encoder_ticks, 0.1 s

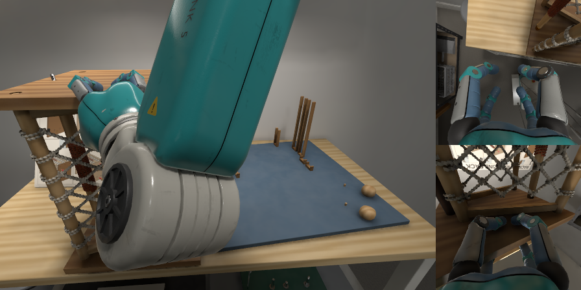R joints 107 4 -128 108 5 -105 103, 478 28 321, 96 26 11, -26 69 68, 18, tips 0 -14 122, 15 0 122, 0 17 122, -16 0 123. L joints 86 69 -101 128 -120 59 38, 424 253 219, 36 -3 -93, 61 -75 25, 46, tips 0 30 123, 30 0 123, 0 -30 123, -30 0 123. Torso joints 570. Base. Head -17 27. Camera 164 -27 394, 85 -26 -45, -29 -96 0
3261,2088,594,3276,2109,851,3219,18,0,-14,122,15,0,122,0,17,122,-16,0,123,3024,2831,897,3499,677,2717,2483,46,0,30,123,30,0,123,0,-30,123,-30,0,123,570,0,0,2048,1854,2355

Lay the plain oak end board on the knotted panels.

3260,2088,594,3274,2108,852,3218,3,0,-6,117,2,1,115,-1,4,114,-3,1,115,3024,2831,896,3499,677,2716,2483,46,0,30,123,30,0,123,0,-30,124,-30,0,123,570,0,0,2048,1855,2355
